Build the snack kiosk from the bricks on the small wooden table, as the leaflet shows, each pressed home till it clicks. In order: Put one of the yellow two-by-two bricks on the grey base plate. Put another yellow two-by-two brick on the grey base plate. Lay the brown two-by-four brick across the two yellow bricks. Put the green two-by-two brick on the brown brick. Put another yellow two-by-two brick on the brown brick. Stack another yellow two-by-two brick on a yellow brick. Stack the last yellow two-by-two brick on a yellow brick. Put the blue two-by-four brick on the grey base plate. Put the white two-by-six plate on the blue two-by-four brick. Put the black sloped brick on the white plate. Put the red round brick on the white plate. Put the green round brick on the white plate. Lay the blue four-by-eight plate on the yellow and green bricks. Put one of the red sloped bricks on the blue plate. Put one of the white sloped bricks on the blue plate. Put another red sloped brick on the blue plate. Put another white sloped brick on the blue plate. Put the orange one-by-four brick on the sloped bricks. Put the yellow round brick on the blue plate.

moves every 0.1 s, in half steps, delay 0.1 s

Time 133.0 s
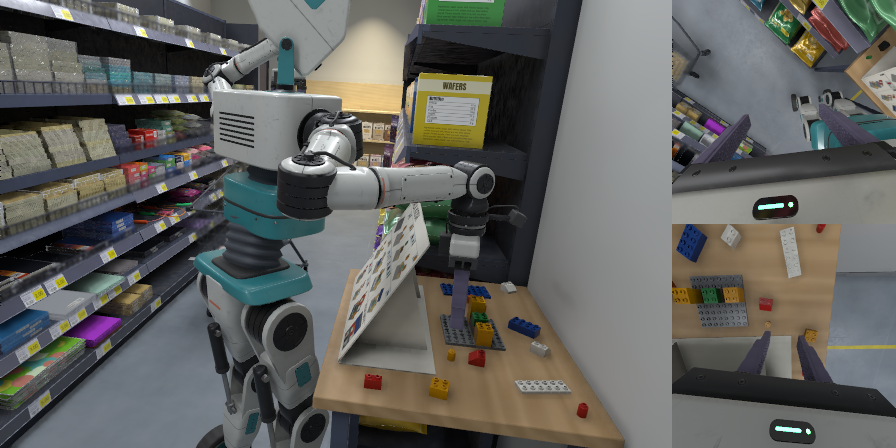C517 R556607433503600500467501405050e483537412 L459533622500600500564500423128e398500648

R475528455500506504500e494378499
R475534455e508388503
R475552455502504502500e522424505
R477566459502506502500e532448502
R487560474e536470500
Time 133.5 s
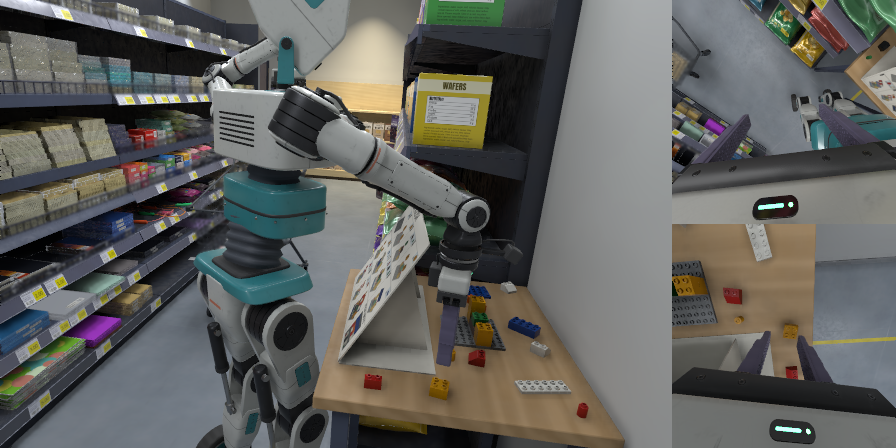C517 R549619422500600500463500407050e486512412 L459533622500600500564500423128e398500648

R495540489e530480500
R498518498
hold
hold
R500514500e516492500
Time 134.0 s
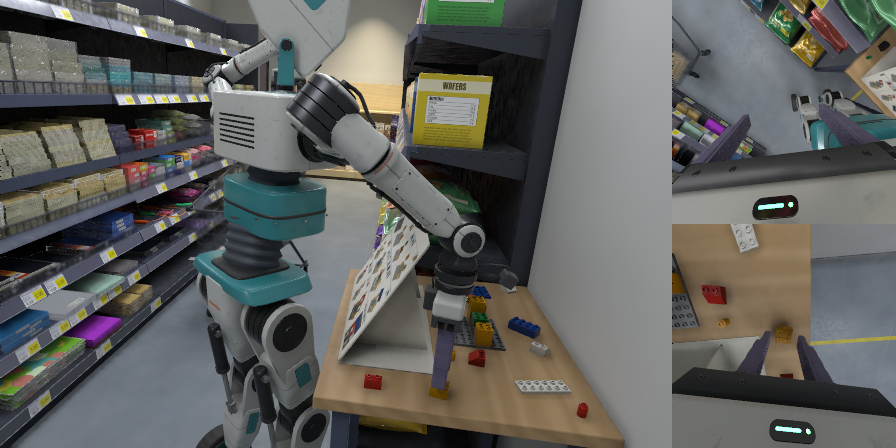C517 R549624420500600500463500407050e490510412 L459533622500600500564500423128e398500648

R500528500e534486500
R500528500500498500500e534490500
R500520498500498500460e524496499
R500512500500500500460
R500506500500500500460
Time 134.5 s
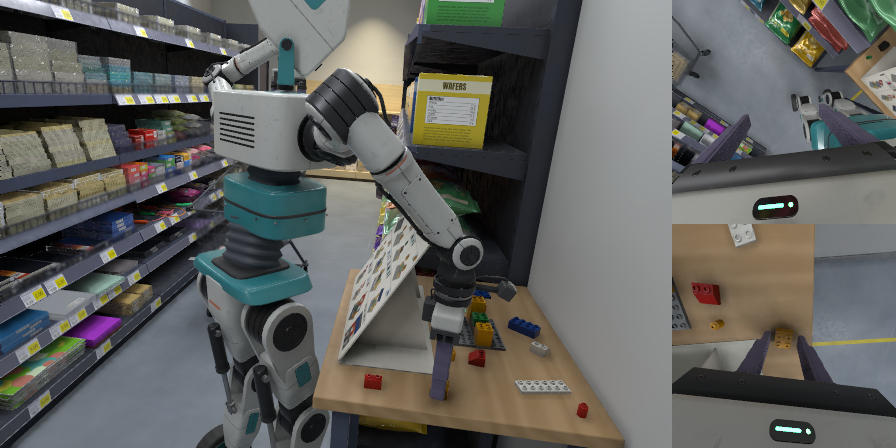C517 R549630420500600500464500407050e497508412 L459533622500600500564500423128e398500648

hold
R500500500500500500467
hold
hold
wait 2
R526492505500498500500
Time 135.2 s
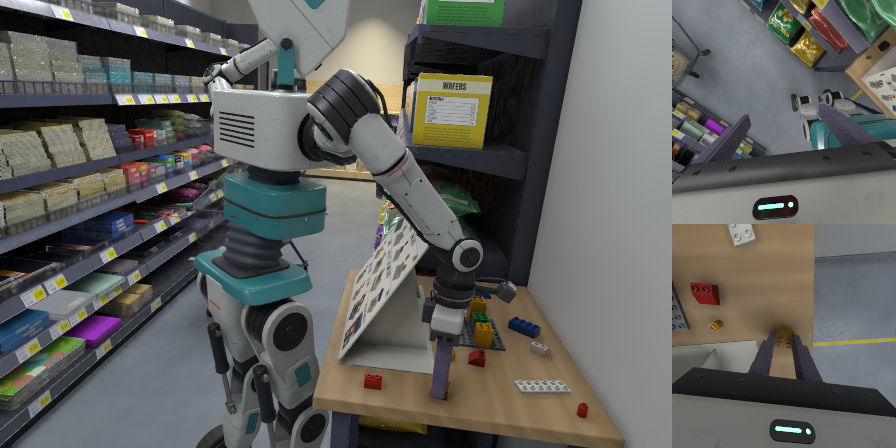C517 R549630420500600500464500407031e498508412 L459533622500600500564500423128e398500648

R555484510500496500500
R583478518500494500500
R599476530500490500500e563524499
R592470555500488500500e562522503
R573466581498486498500e556514506
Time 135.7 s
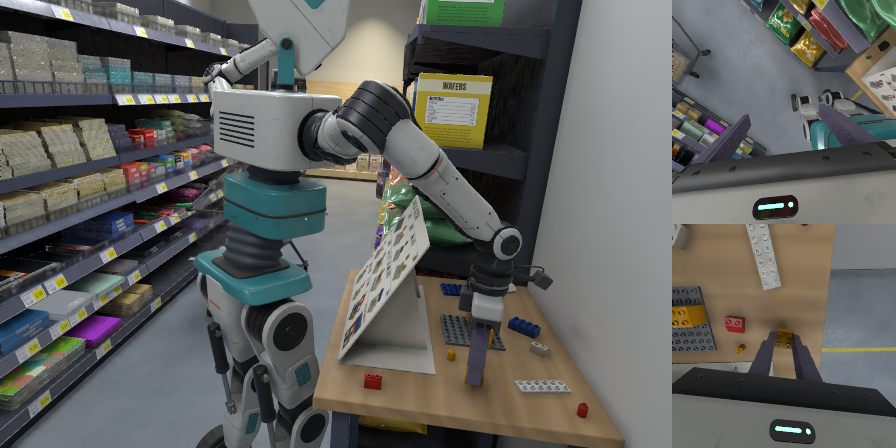C517 R572623430499600500472500404031e512512412 L459533622500600500564500423128e398500648

R549464600498484498500
R535466611500484500500
R527470610502486500500
R524476603502488500500
R519492577500492500500
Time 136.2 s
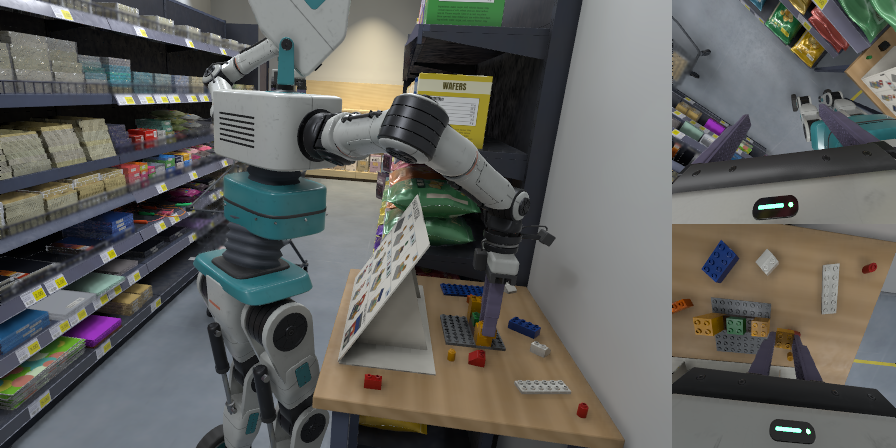C517 R581615459500600500485500401031e527516415 L459533622500600500564500423128e398500648

R512506550500496500500
R505510525
R501506506
R500504500
hold
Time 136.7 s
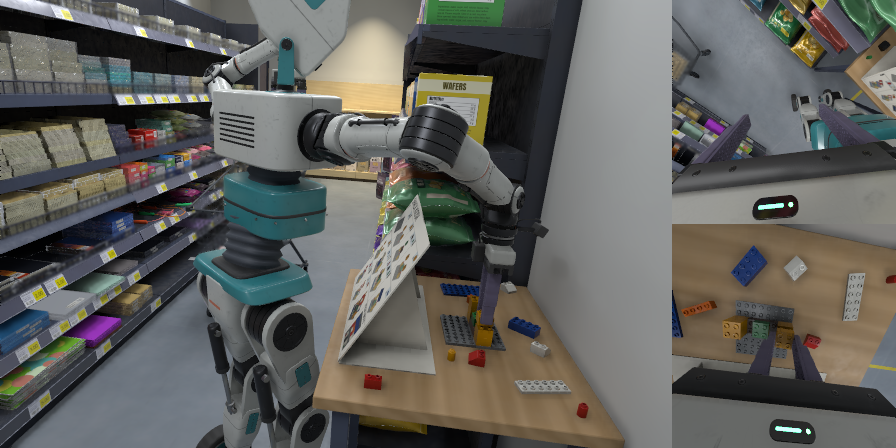C517 R582617463500600500486500401031e532518417 L459533622500600500564500423128e398500648

R500502500
hold
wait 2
R502504500500498500500
R504508498500496500500
R502512498
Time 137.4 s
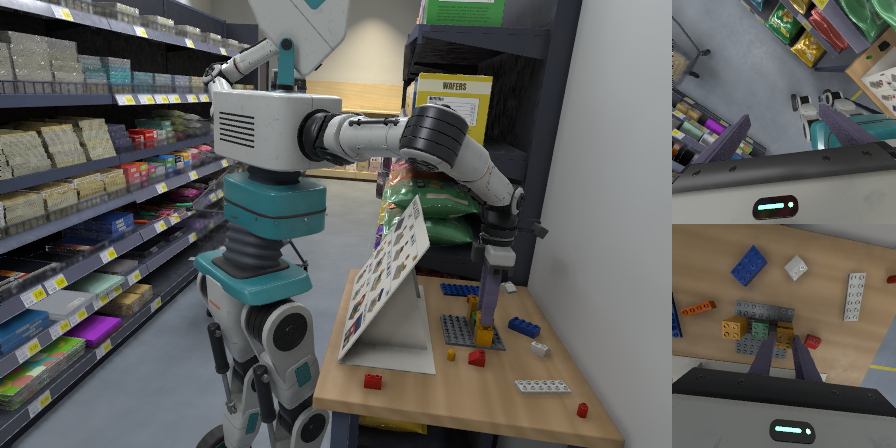C517 R582618463500600500487500401031e533518417 L459533622500600500564500423128e398500648

R500514500
hold
R500510500
hold
hold
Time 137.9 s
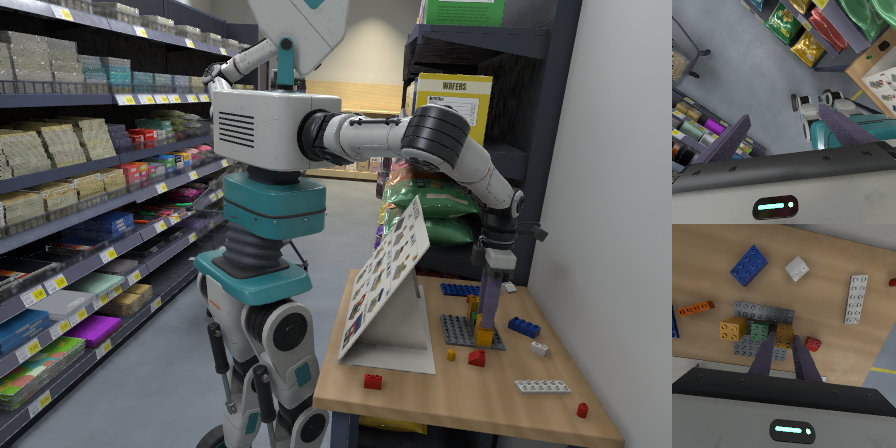C517 R583619463500600500487500401031e533518417 L459533622500600500564500423128e398500648

R500512500
R500516500
R500516500
Re502506500
hold
